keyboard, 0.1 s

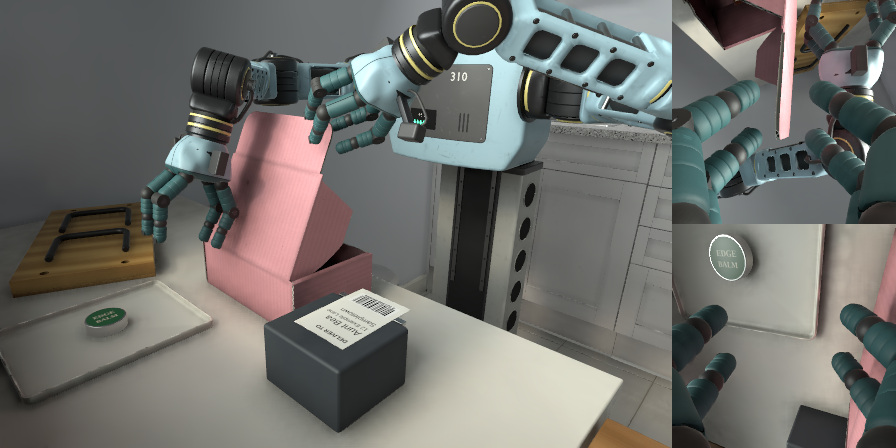R -212 225 604, -26 93 -25, 67 35 65, 70, tips 19 -43 131, 19 43 131, -19 42 131, -19 -43 131. L -9 81 602, -67 59 45, -72 -36 -60, 30, tips 19 23 131, 19 -23 131, -19 -23 131, -19 23 131. Base. Camera 348, 0 33 94, 100 0 0

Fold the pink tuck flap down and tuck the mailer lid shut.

R> d1 s1 L> a1 w1 x1
